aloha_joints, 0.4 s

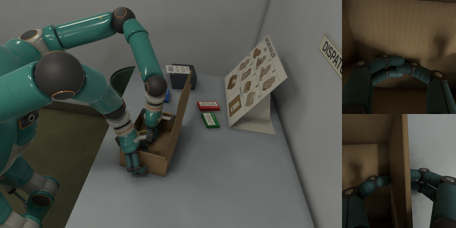R joints 155 38 -129 113 81 -51 -154, 538 -60 811, 47 -11 -88, -17 -99 3, 22, tips 0 -22 129, 12 17 129, -12 17 129. L joints 138 51 -113 94 -68 63 -38, 543 91 797, 1 -1 -100, -17 -99 1, 0, tips 0 4 125, 12 0 126, -12 0 126. Torso joints 337. Base. Camera 579 -760 1537, 2 81 -58, 99 6 12
[2.411, 0.886, -1.968, 1.638, -1.182, 1.101, -0.662, 0.00, 0.000, 0.004, 0.125, 0.012, 0.000, 0.126, -0.012, 0.000, 0.126, 2.709, 0.666, -2.249, 1.979, 1.406, -0.894, -2.694, 0.17, 0.000, -0.022, 0.129, 0.012, 0.017, 0.129, -0.012, 0.017, 0.129, 0.337, 0.000, 0.000, 0.000]

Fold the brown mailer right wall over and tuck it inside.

[2.393, 0.878, -1.974, 1.635, -1.188, 1.088, -0.662, 0.00, 0.000, -0.005, 0.120, 0.012, 0.006, 0.124, -0.012, 0.007, 0.124, 2.665, 0.713, -2.205, 2.017, 1.304, -0.953, -2.636, 0.03, 0.000, -0.009, 0.124, 0.012, 0.010, 0.126, -0.012, 0.010, 0.127, 0.337, 0.000, 0.000, 0.000]
